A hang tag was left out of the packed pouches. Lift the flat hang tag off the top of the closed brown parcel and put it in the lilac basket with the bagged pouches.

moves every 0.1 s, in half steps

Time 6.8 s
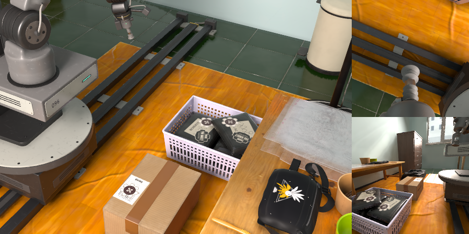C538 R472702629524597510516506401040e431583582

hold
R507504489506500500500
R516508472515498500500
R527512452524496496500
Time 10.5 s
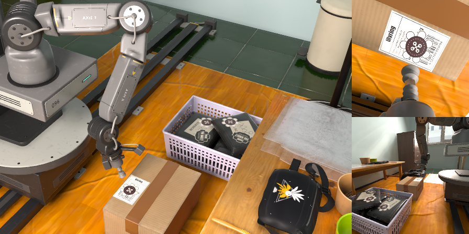C538 R474760499526597500515496401040e484642546

R515534493500500521500
R520544489500500527500
R520548489500500527500
R516544491498500521500
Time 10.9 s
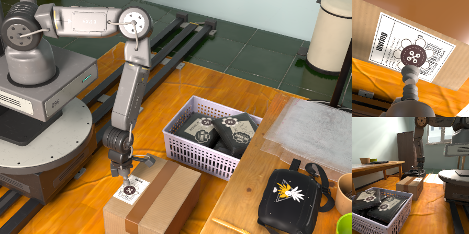C538 R478770497507600501515500401040e484646542

R513534494499500515500
R508524498
R502514499501500502500
R498508501
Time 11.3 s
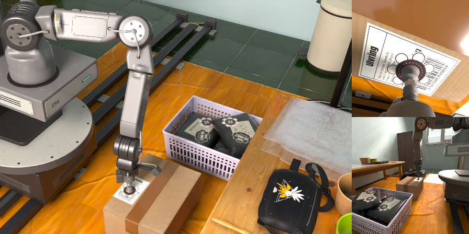C538 R480775496500600500515500401040e484650540

hold
hold
R500502500500500500460
hold
hold
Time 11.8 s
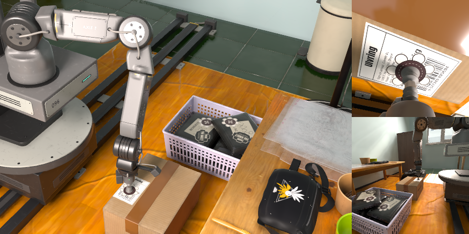C538 R480776496500600500515500401040e484651540

hold
hold
hold
hold
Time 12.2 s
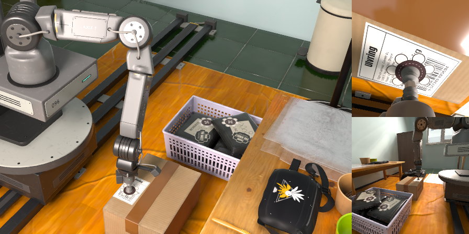C538 R480776496500600500515500401000e484651540

hold
R503482503497500497500
R507462508494500489500
R513450521493500479500
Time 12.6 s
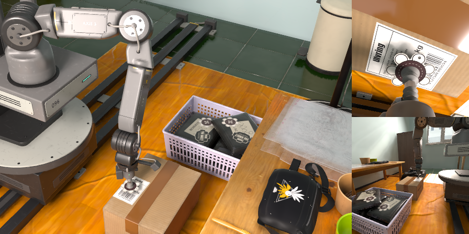C538 R481770498506600498515497401000e484647542

R522442535490500470500e495464569
R533442550488500464500
R543450562490500463500
R547460567492500463500
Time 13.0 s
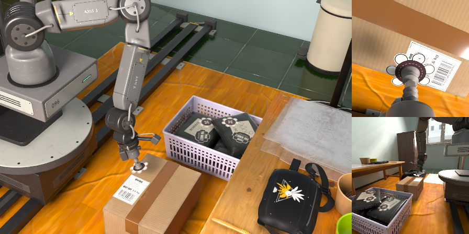C538 R488758510532594491513486402000e482640560

R548468573496500461500
R550474577498498461500
R552480576500498462500
R552484576505498463500
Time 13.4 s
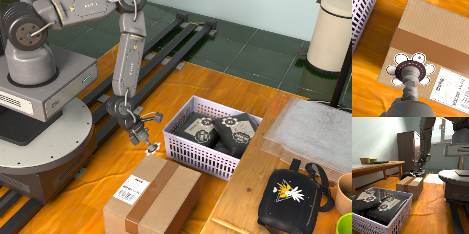C538 R500753526558581491509482402000e476640578

R552488578510496465500
R552492578512494471500e484506530
R552494578513494475500e488500523
R551498580513494483500
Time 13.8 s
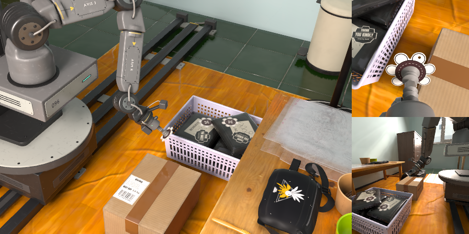C538 R511751544574567500510489401000e472642586

R550502578513494489500
R552506578514494498500
R552508578512494505500
R550510577510494512500
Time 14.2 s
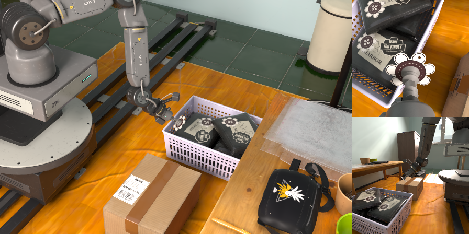C538 R523753562574567510514498401000e470640589

R550514577508496518500e506482486
R550522577506496525500
R548528573504496532500
R545532568499496536500
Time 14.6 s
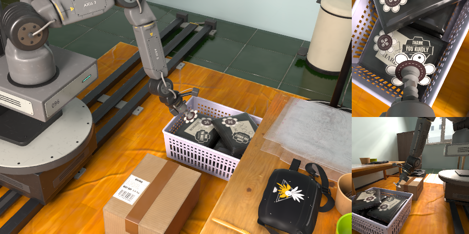C538 R534758579558580514517506402000e472638585

R537538557495498537500
R529542543495500537500
R520540529493500536500
R513534515493500532500
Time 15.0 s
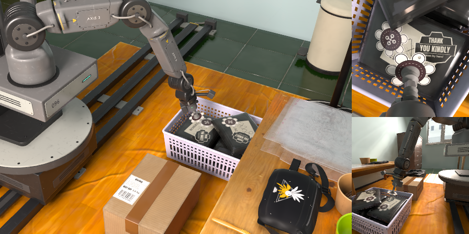C538 R539766587537592510516505401000e480644569

R506528504494500527500
R500516500497500516500
hold
hold
R500500500
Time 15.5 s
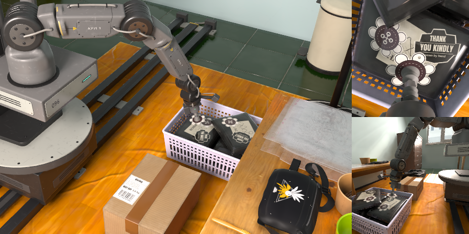C538 R540770588525597508515504401000e482651561

R501502502499500503500
R505514503497500509500
R510528505495500518500
R513538506493500525500
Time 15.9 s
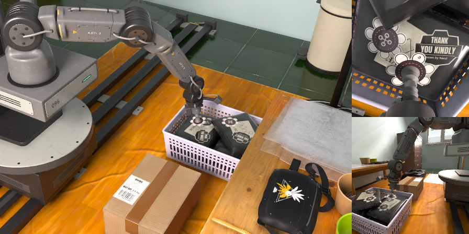C538 R541773588517598505515503401000e482658559

R513542508491500526500
R513538506492500521500
R508528504496500514500
R502518499498500507500e453586530
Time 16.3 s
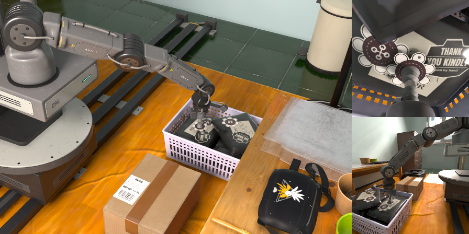C538 R543781590501600501515500401000e475684563

R499510498e462560520
R500504500e478532509
Re492510502
hold
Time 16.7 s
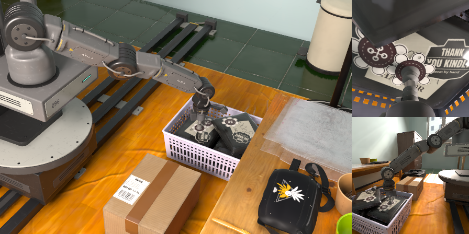C538 R543782590500600500515500401000e469692566

hold
R502500499499500498530
Re500500500
R500502500500500500500
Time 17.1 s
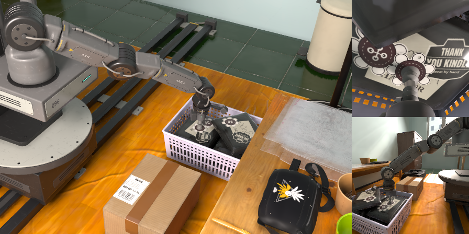C538 R543782590500600500515500401000e469692566

hold
hold
R500500500
hold
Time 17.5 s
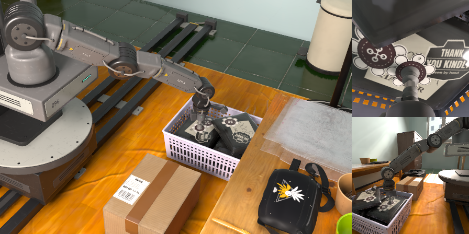C538 R543782589500600500515500401040e470691566

R503496503499500498500e518472492
R503488503497500497500e536432482
R499478503494500487500e550398484
R497472497489500478500
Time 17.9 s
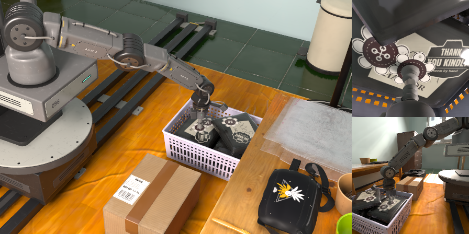C538 R543780590505600498515497401040e477678563

R496464495486500475500
R493456498485500471500
R491446499483500468500
R486444496481500468500
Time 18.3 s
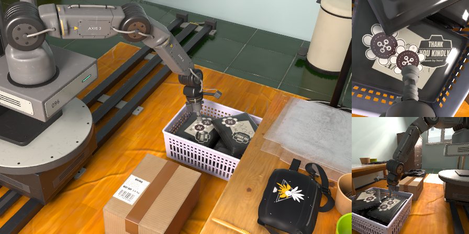C538 R542770589528595486512482402040e478655573

R484444495481500468500
R484444495483500468500
R481446493483502468500
R480446492482502470500
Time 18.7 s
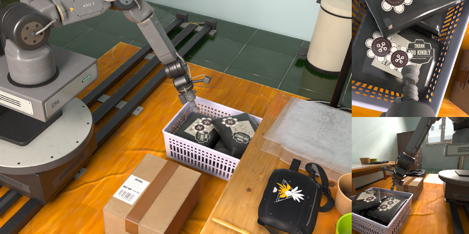C538 R538757588550583475506468405040e463645598

R479446492485500471500
R475448493488500476500
R475452493490502482500
R480464492492502488500
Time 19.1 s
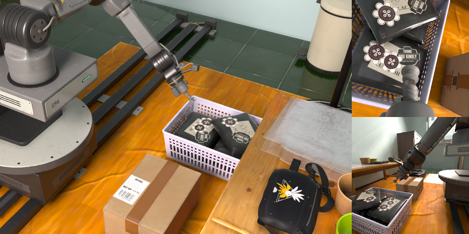C538 R534747587563572469500460408040e443648615

R486478494495500491500
R493490498
hold
hold
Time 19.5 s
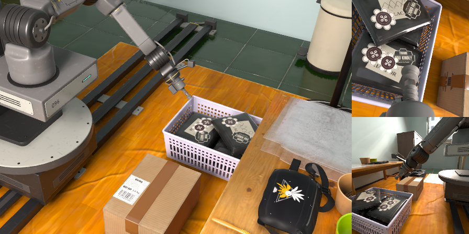C538 R531742586566567467498458409040e437649618

hold
hold
hold
hold
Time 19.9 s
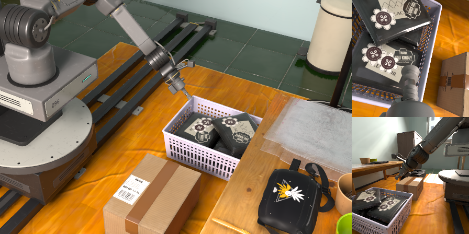C538 R531743586566567467498457410040e437649618

hold
hold
hold
hold
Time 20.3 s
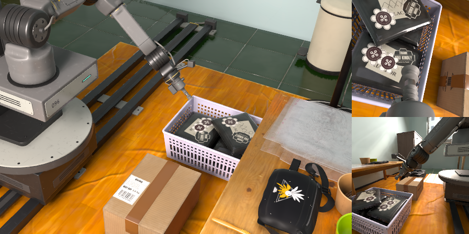C538 R531743586566567467498457410040e438649618

done
